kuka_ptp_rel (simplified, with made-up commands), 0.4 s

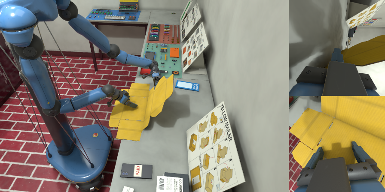R joints -32 -8 104 6 -55 -8, 455 42 821, 52 42 -74, 62 -78 0, 94. L joints 14 34 36 72 -82 -29, 637 139 850, 26 -91 -33, -9 -37 93, 0. Torso joints 686. Base. Camera 656 -957 1773, -8 74 -66, 99 11 0

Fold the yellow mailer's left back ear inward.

R: GRIP(94.0)
L: PTP_REL {A1 2.43, A2 -5.79, A3 14.24, A4 -8.80, A5 -0.53, A6 8.35}
